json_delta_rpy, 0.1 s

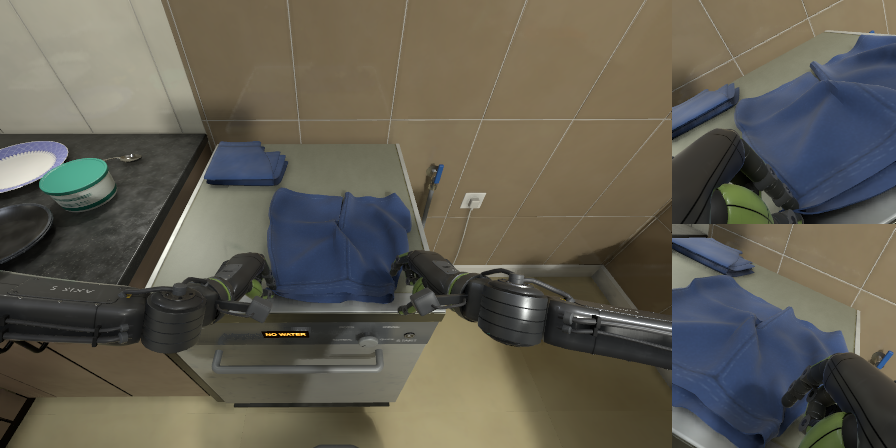R 403 -117 44, 14 34 -93, 98 10 19, 39, tips 15 9 124, 15 83 125, 6 43 74, -10 40 66, -22 39 60. L 417 127 24, 21 -26 -94, -97 8 -24, 0, tips 14 -38 125, 17 -50 125, 6 -45 63, -10 -43 56, -22 -42 51. Base. Head 0 46. Camera 102 0 529, 69 0 -72, 0 -100 0

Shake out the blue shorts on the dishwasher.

{"right": {"position": {"x": 0.7, "y": -6.0, "z": 10.1}, "rotation": {"roll": -1.9, "pitch": 0.7, "yaw": 1.2}, "grip": 0.39, "thumb": {"thumb_x": -0.3, "thumb_y": 1.1, "thumb_z": 0.0}}}
